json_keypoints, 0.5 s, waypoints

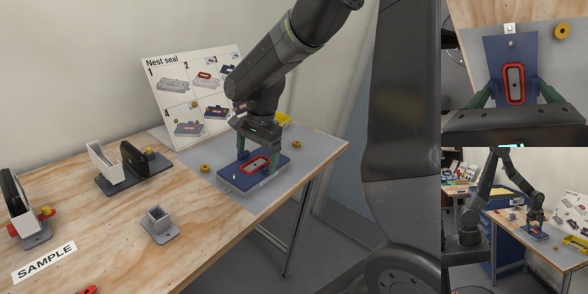R 482 -49 42, 0 0 -100, 97 25 0, 101. Base. Camera 42 321 440, 73 -43 -53, -49 -87 2
{"arm": {"points": [482.2, -49.0, 161.7, 423.3, -64.4, 41.9, 540.6, -34.1, 41.6]}, "base": [0.0, 0.0, 0.000]}

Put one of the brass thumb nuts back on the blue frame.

{"arm": {"points": [481.9, -49.6, 173.3, 418.8, -66.0, 53.4, 544.6, -33.6, 53.2]}, "base": [0.1, 0.0, 0.000]}
